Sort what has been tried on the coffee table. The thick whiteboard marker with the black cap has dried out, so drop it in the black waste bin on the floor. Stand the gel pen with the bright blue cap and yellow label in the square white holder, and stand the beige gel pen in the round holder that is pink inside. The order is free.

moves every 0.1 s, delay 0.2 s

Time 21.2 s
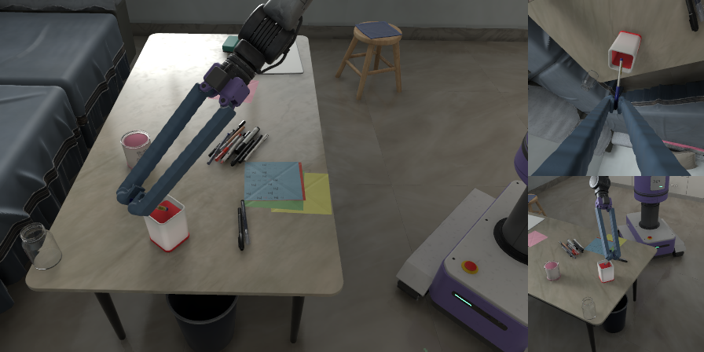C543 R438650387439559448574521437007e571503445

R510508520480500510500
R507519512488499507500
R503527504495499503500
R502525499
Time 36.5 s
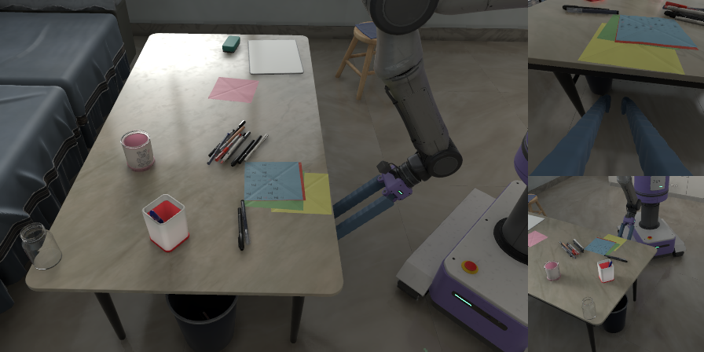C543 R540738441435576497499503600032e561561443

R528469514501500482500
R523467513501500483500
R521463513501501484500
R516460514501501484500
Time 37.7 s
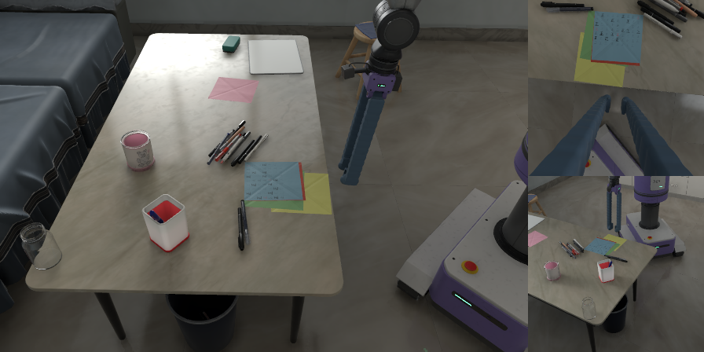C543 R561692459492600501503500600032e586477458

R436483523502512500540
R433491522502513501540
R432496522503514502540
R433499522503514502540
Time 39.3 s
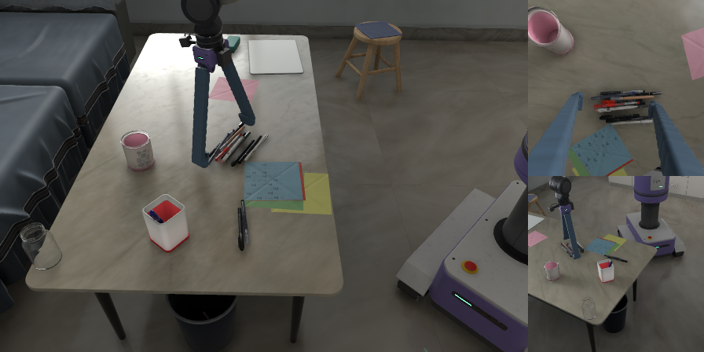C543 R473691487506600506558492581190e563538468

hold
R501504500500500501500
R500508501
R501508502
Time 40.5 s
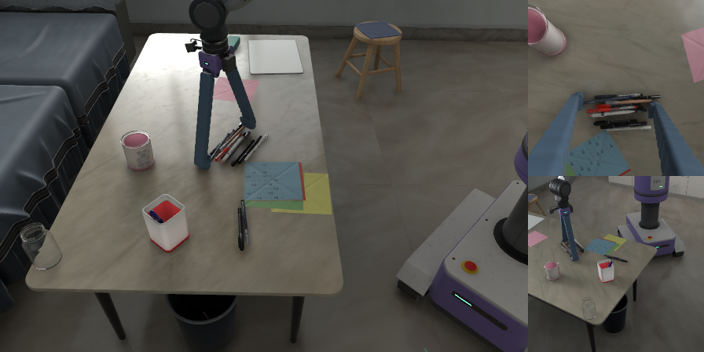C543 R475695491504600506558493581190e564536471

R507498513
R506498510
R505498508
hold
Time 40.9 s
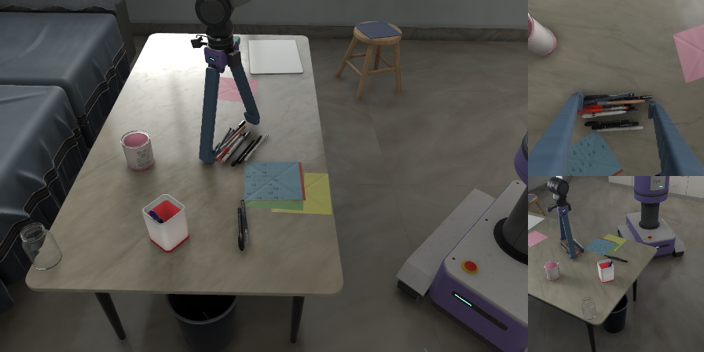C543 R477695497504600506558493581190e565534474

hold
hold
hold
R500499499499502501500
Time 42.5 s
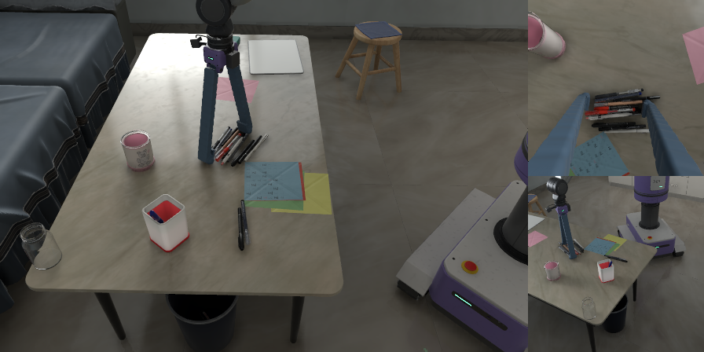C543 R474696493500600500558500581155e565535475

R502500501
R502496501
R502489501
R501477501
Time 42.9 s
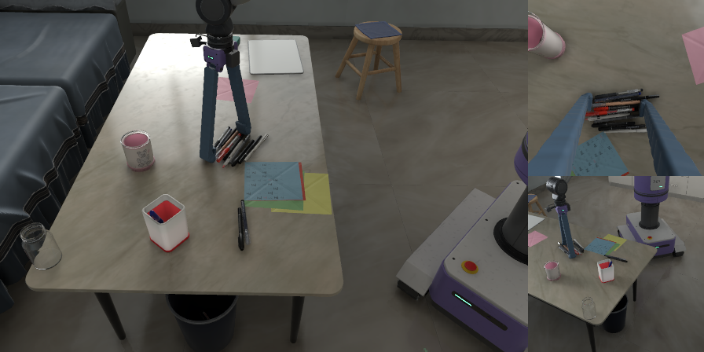C543 R474695493500600500558500581140e565534475

R500470501
R500479500
R501492500
hold
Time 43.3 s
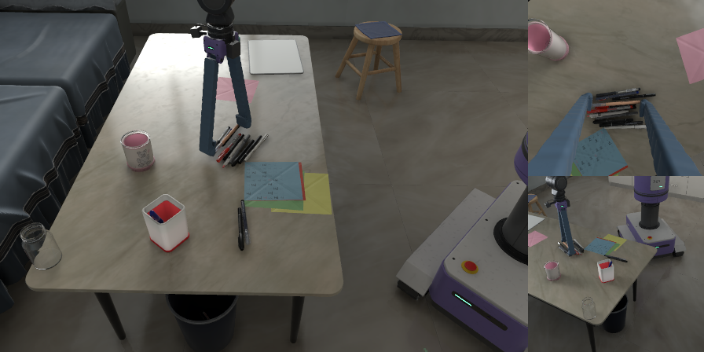C543 R474688493500600500559500581140e566528475

hold
R494487498
R486476495500500501500
R477464491501499503500
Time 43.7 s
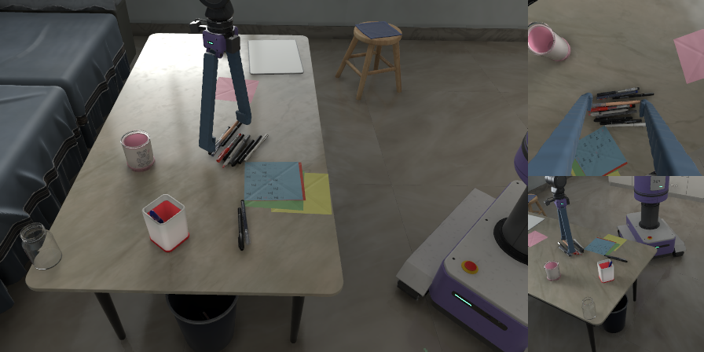C543 R474686493500600500559500581140e567527475

R470460488502498505500
R460463483504497510500
R451473480505495514500
R446485478506494517500
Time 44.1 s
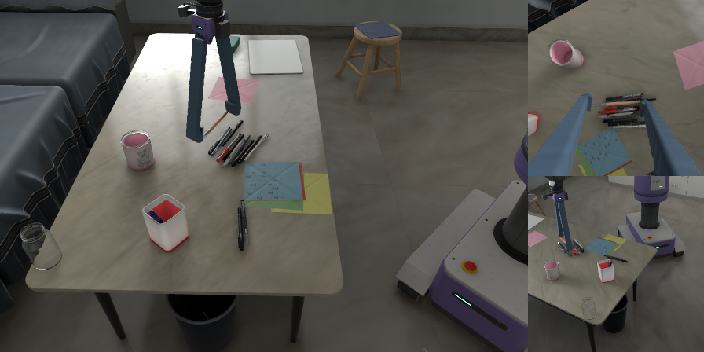C543 R465673490496600501557501582140e567523472

R444494477507494520500
R444498477507494520500
R444498477507494519500
R448500479505495516500
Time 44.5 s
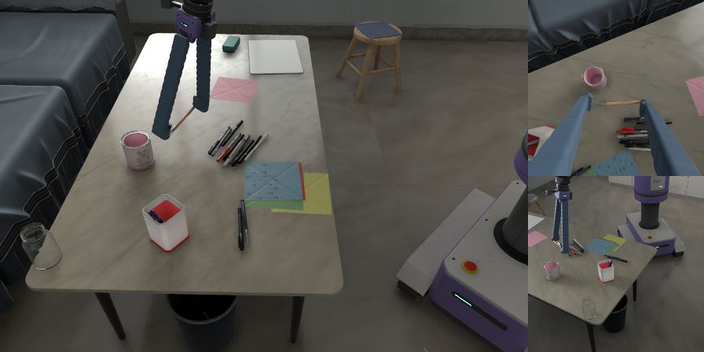C543 R442666480473596509550506586140e567516462

R454500480504496513500
R464501486502497509500
R474501489
R486499496500500503500
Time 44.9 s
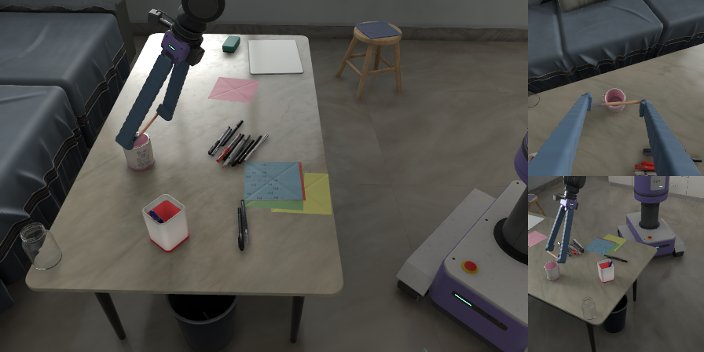C543 R420666471453587513542509590140e565522453

R495499499
hold
hold
hold
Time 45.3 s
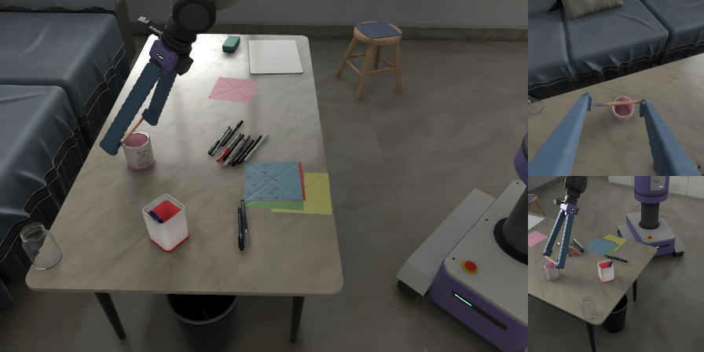C543 R413667467450585513541510591140e564528451

hold
R501508502
R502516503
R502515502
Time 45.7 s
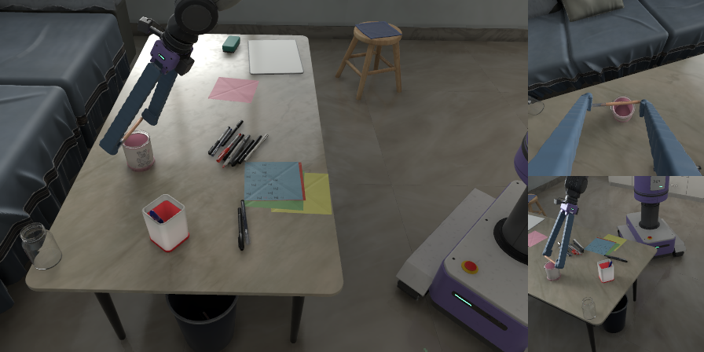C543 R413667467449585513540510591140e564528452

R501506500500499501522
hold
R501501501500500500500
hold
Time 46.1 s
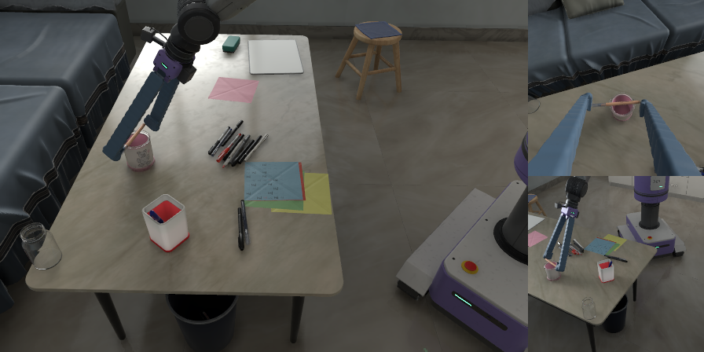C543 R413672468448585513540510591147e563531452

R500498500
R502495500
R505490499
R509484498
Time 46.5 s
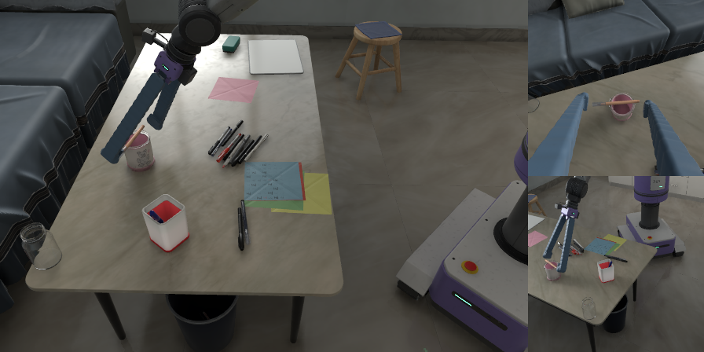C543 R413673468448585513540510591162e563531452

R510480496499502500460
R506482492494511501460
R500488487489520503460
R498493486485526504460
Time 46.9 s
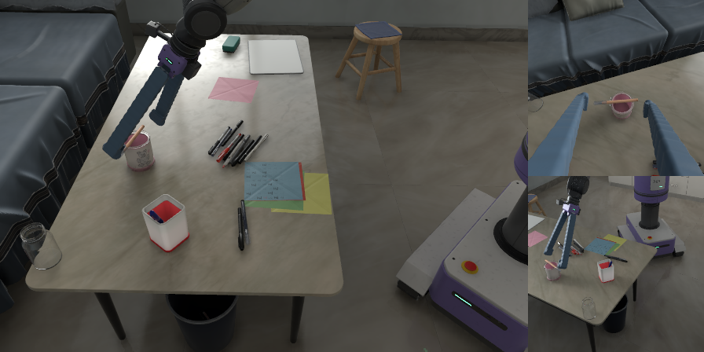C543 R416668467448584513541511591160e565523451

R498494488484529506460
R498496490483529506460
R498499489483529506460
R498500490483529506467
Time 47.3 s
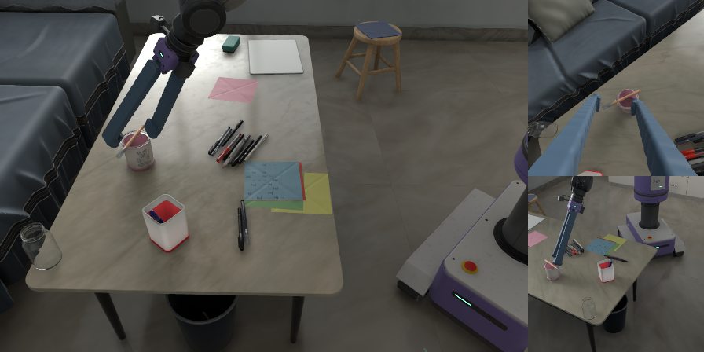C543 R416664462448584515569531566080e565521447

R498501489483530506500
R498502490483530506500
R497504488483529506500
R497504488485526506500
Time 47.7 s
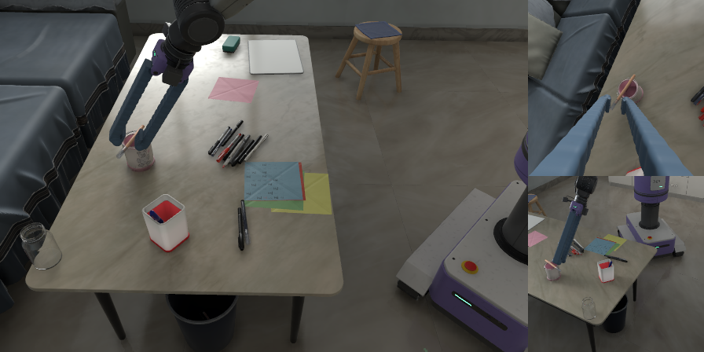C543 R415665457448584517585549520032e565524443

R498502493491516504500
hold
hold
hold
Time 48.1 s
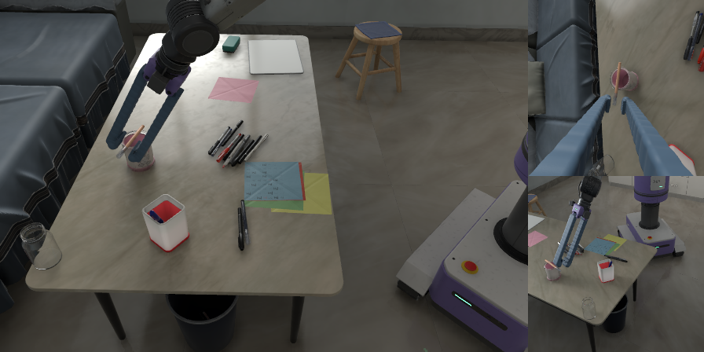C543 R414667452449584519581554479032e564528439

R496505501500499500495
R492510502
R490514503
R490511502500499501500
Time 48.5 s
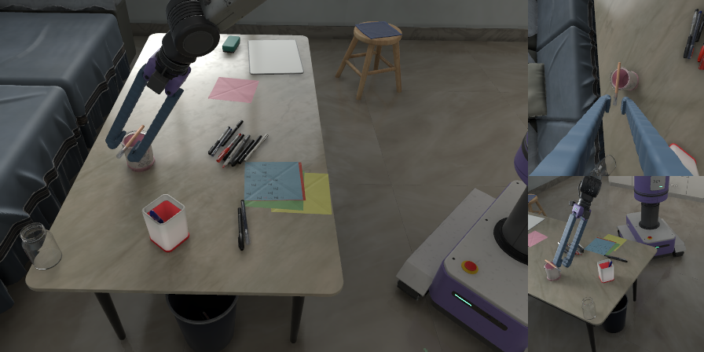C543 R413667452448584519581555479028e564529439

R492510503
R493509503500499501481
R496504501
hold
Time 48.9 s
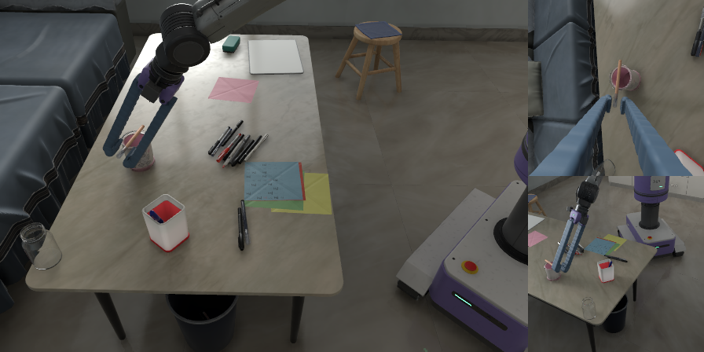C543 R409674453449584518582554480027e562540440

hold
hold
R500499500500500500497
R500498500
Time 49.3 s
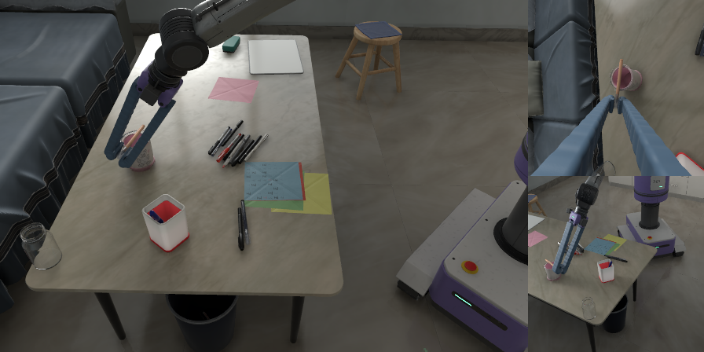C543 R408675454448584518581555480009e561542440

R499492497497501501500
R499485494493500502500
R499477492488500503500
R499475492485500503500
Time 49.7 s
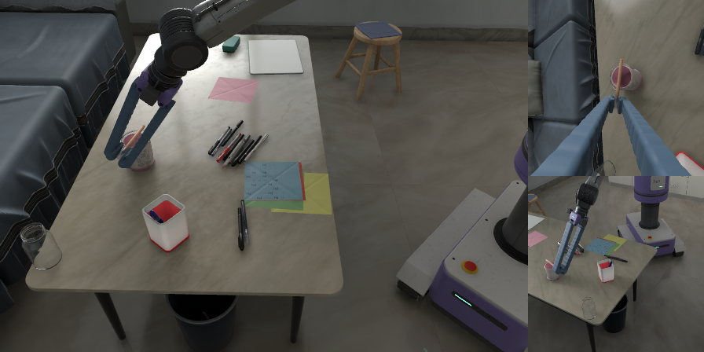C543 R408675453448584517581555479009e562542441

R499477494485499503500
R500481496486499503500
R500483498486499503500
R500483499486499503500
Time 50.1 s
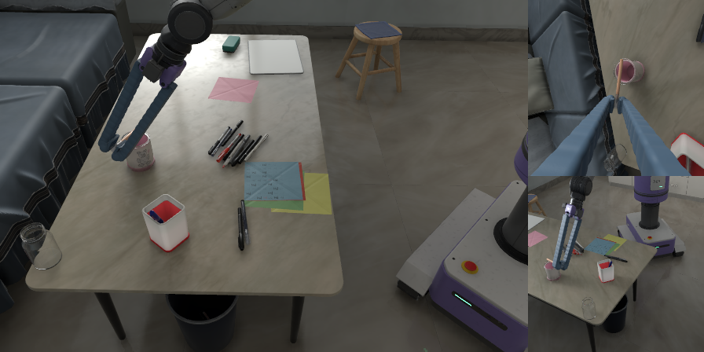C543 R407666450444583502578554469009e563530448

R500485499487499503500
R500485499487500503500
R501486500487500503500
R501486501487499504500
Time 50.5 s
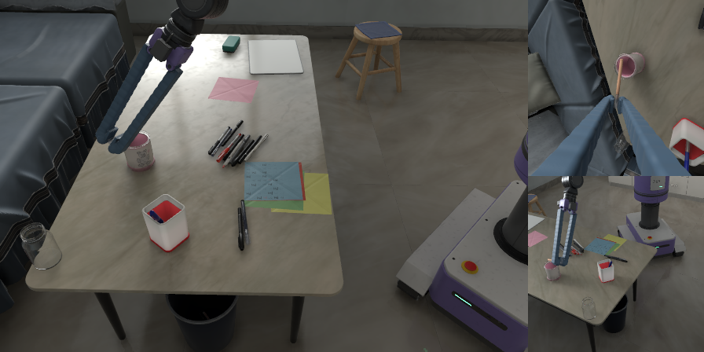C543 R407659449440579487576551459009e565523457

R501488503486499504500
R501488504484499504500
R502489507482499504500
R503490511480499505500
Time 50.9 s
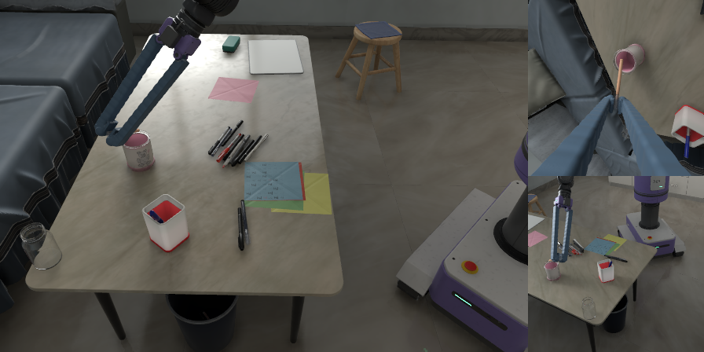C543 R407655449437573475574547451009e566522466

R504491516477500507500
R505492519476500507500
R506496521476499507500
R506501523476499508500
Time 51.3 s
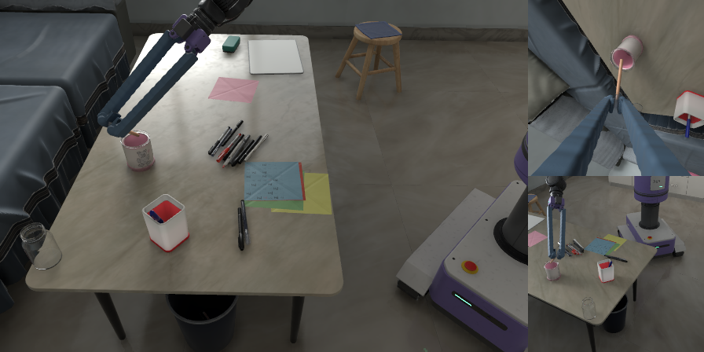C543 R408651454432558454571534438009e567529481

R506509520480500507500
R505520511488500504500
R503526503
R501524501
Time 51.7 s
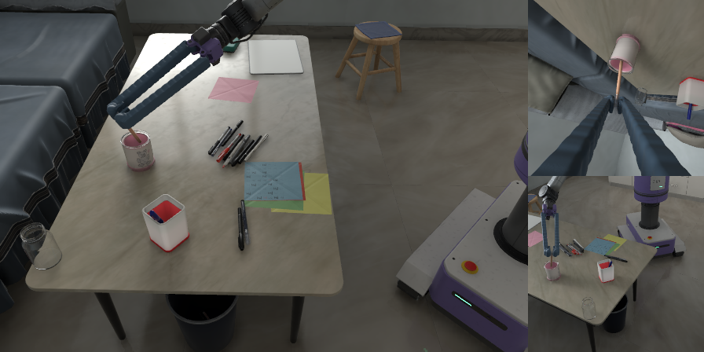C543 R410651463428535440568519429009e569551497

R500518500499500501500
R500513500
R500508500
R501502500500501501500
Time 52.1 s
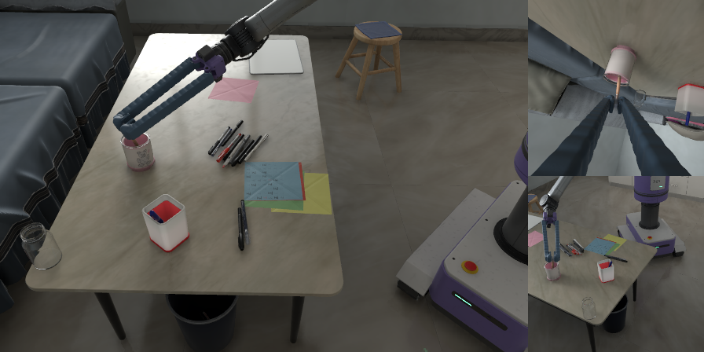C543 R411661464428531438569517429009e570566499

hold
hold
hold
R500498500500500500527
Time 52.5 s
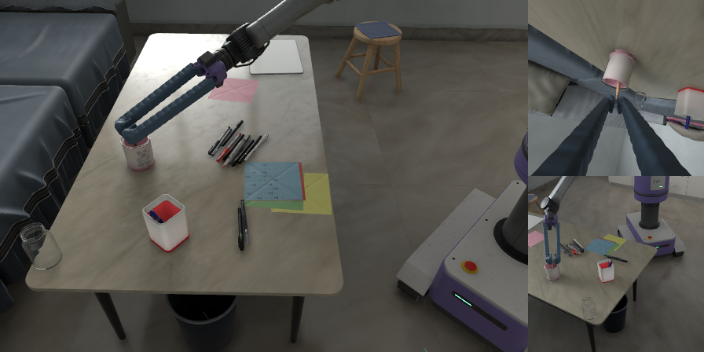C543 R411664464428530438568517429009e570569498

hold
hold
hold
hold
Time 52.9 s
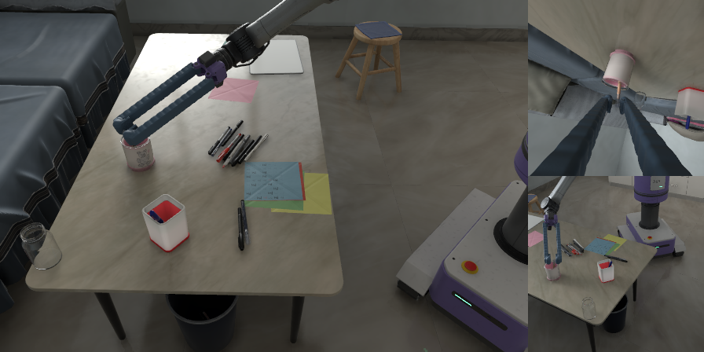C543 R411664464427530438568517429022e570568498

R502497501
R504494503
R509488508
R515481513
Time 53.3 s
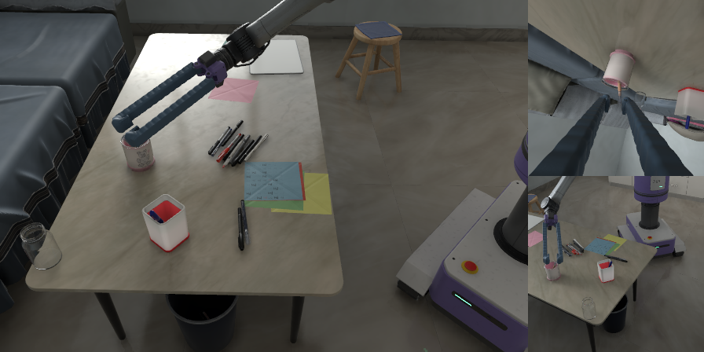C543 R411663464427530438568517429036e570568498

R517475514499499498500
R515473512497499496500
R515470512495499494500
R518464513493499493500
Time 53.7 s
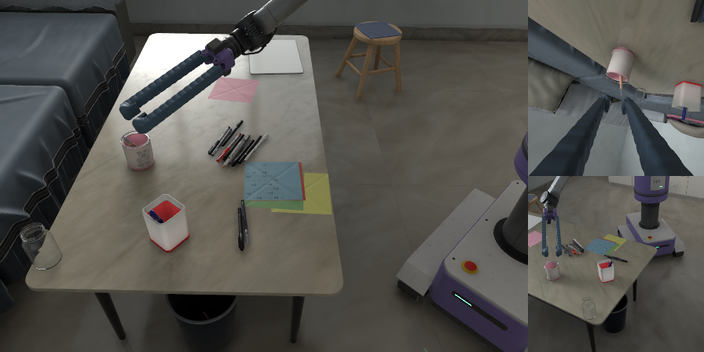C543 R417655470427530438568515428036e571556502

R517465514493499493500
R514472511495498495500
R508483505497498497500
R503492503
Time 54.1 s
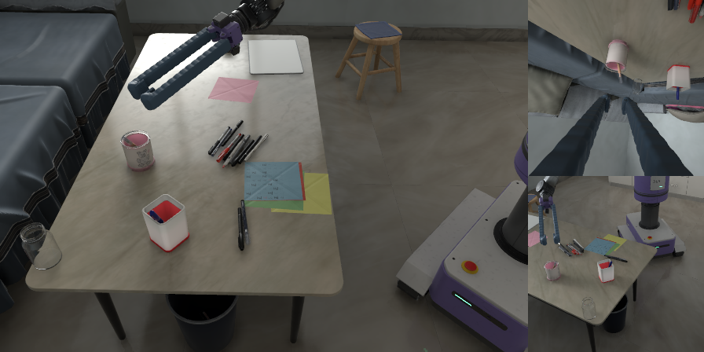C543 R424642475430531436568503427036e574542507

hold
hold
hold
hold
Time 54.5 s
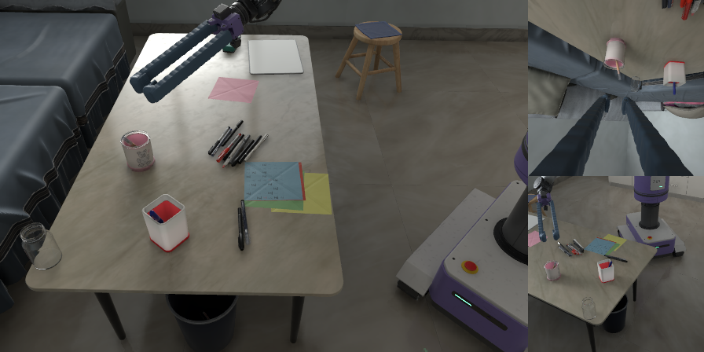C543 R425639476431531434569500428036e575540509

hold
hold
hold
hold
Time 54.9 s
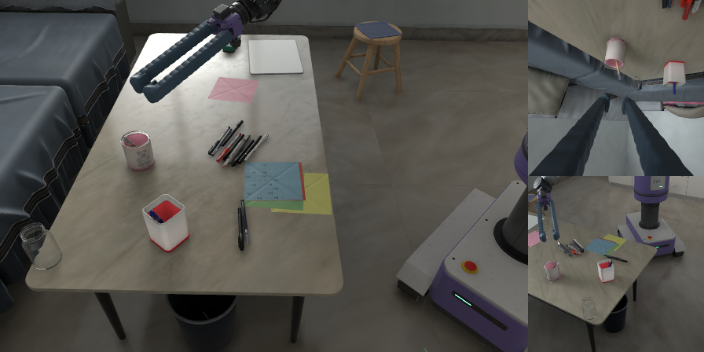C543 R425639476431531434569500428036e575540509

hold
hold
hold
hold
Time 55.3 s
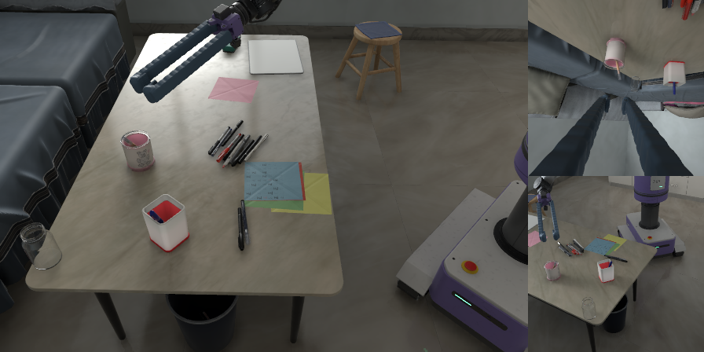C543 R425639476431531434569500428036e575540509

done
